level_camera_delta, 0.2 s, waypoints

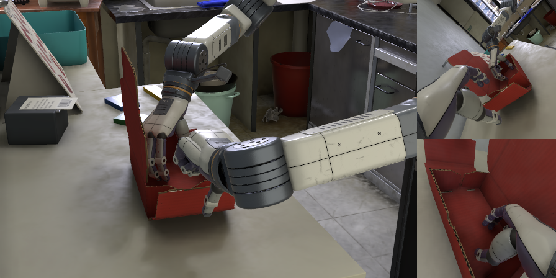R -71 512 1054, 12 99 -12, -59 -3 -81, 49, tips 15 15 125, 23 78 126, 6 79 125, -10 40 66, -22 39 60. L -11 417 810, -31 83 47, 21 54 -81, 70, tips 16 -4 127, 23 -88 125, 6 -90 125, -10 -40 66, -22 -39 59. Base. Camera 1311, 0 39 92, 100 0 0

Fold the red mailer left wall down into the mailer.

R502517502502500497503t502503500i500500500m500511503r500500499l501500499 L502505493500499500491t500499497i500509500m500508500r500500500l500500500 B500500500
